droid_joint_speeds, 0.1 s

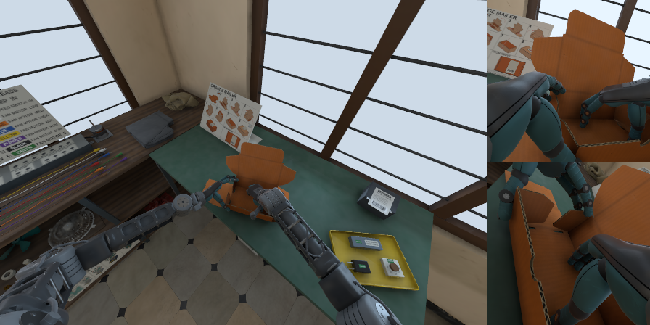R joints 52 0 -72 64 40 -50 4, 575 149 16, 10 -5 -99, 56 83 2, 84, tips 13 -4 124, 21 96 125, 4 94 125, -13 95 122. L joints -3 51 -23 100 121 -7 -24, 540 249 57, 35 -76 -55, -93 -21 -31, 96, tips 14 23 117, 21 -115 118, 9 -120 117, -13 -117 116. Torso joints 384. Base. Camera 230 36 725, 58 29 -76, 45 -89 0

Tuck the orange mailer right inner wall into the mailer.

[0.03, 0.00, 0.02, 0.02, 0.02, -0.04, 0.00, 0.28, 0.000, 0.000, 0.000, 0.000, 0.000, 0.000, 0.000, 0.000, 0.000, 0.000, 0.000, 0.000, 0.00, 0.00, 0.00, 0.00, 0.00, 0.00, 0.00, 0.00, 0.000, 0.000, 0.000, 0.000, 0.000, 0.000, 0.001, 0.011, 0.003, 0.000, 0.011, 0.007, 0.000, 0.000, 0.000, 0.00]
